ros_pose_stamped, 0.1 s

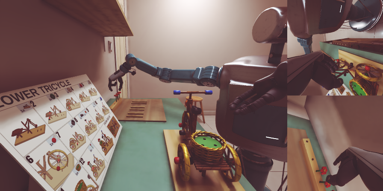R 415 -745 934, -16 -28 -95, 87 -50 0, 23, tips 15 20 125, 15 74 125, 6 43 74. L 501 -38 989, 53 -53 -66, 83 49 27, 30, tips 15 -25 124, 21 -69 125, 4 -69 125. Base. Camera 923 10 1121, -69 -67 -25, -69 72 -1
right_pose: {position: {x: 0.4154, y: -0.7451, z: 0.9345}, orientation: {x: 0.854, y: 0.494, z: -0.142, w: 0.080}}
right_gripper: {position: 0.0234}
right_thumb: {thumb_x: 0.0150, thumb_y: 0.0201, thumb_z: 0.1245}
right_index: {index_x: 0.0151, index_y: 0.0737, index_z: 0.1252}
right_middle: {middle_x: 0.0062, middle_y: 0.0434, middle_z: 0.0741}
left_pose: {position: {x: 0.5012, y: -0.0382, z: 0.9894}, orientation: {x: 0.498, y: 0.762, z: -0.085, w: 0.405}}
left_gripper: {position: 0.0296}
left_thumb: {thumb_x: 0.0148, thumb_y: -0.0247, thumb_z: 0.1241}
left_index: {index_x: 0.0215, index_y: -0.0694, index_z: 0.1255}
left_middle: {middle_x: 0.0040, middle_y: -0.0692, middle_z: 0.1250}
base: {forward: 0.0000, left: 0.0000, turn_left: 0.000}

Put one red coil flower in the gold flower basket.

right_pose: {position: {x: 0.4153, y: -0.7452, z: 0.9330}, orientation: {x: 0.854, y: 0.494, z: -0.142, w: 0.080}}
right_gripper: {position: 0.0237}
right_thumb: {thumb_x: 0.0148, thumb_y: 0.0200, thumb_z: 0.1245}
right_index: {index_x: 0.0143, index_y: 0.0739, index_z: 0.1255}
right_middle: {middle_x: 0.0062, middle_y: 0.0433, middle_z: 0.0748}
left_pose: {position: {x: 0.5010, y: -0.0385, z: 0.9893}, orientation: {x: 0.498, y: 0.762, z: -0.085, w: 0.405}}
left_gripper: {position: 0.0297}
left_thumb: {thumb_x: 0.0150, thumb_y: -0.0246, thumb_z: 0.1241}
left_index: {index_x: 0.0215, index_y: -0.0694, index_z: 0.1254}
left_middle: {middle_x: 0.0041, middle_y: -0.0692, middle_z: 0.1248}
base: {forward: 0.0001, left: 0.0001, turn_left: 0.000}
